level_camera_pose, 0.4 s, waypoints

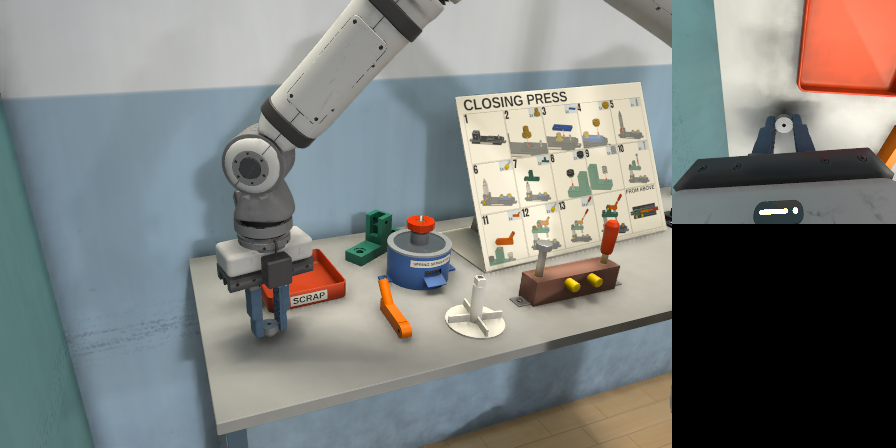R -89 386 552, -1 100 0, 86 1 51, 22. Camera 408, 0 40 91, 100 0 0
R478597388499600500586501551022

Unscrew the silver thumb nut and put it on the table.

R478598388499600500586501551000
